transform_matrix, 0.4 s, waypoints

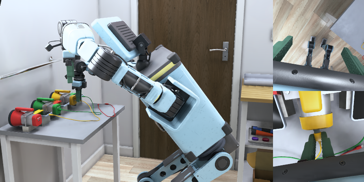R 496 -482 64, 7 -2 -100, -32 -95 0, 14. L 491 106 322, 0 0 -100, 0 -100 0, 110. Base. Camera 381 1585 621, -11 -96 -24, -99 12 -1
right matrix: 0.946 -0.318 0.066 0.496 -0.318 -0.948 -0.022 -0.482 0.069 0.000 -0.998 0.064; gripper: 0.014
left matrix: 1.000 0.001 0.001 0.491 0.001 -1.000 0.000 0.106 0.001 0.000 -1.000 0.322; gripper: 0.110
base: 0.000 0.000 0.000

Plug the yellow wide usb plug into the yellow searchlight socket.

right matrix: 0.946 -0.318 0.067 0.501 -0.317 -0.948 -0.023 -0.485 0.070 0.001 -0.998 0.063; gripper: 0.000
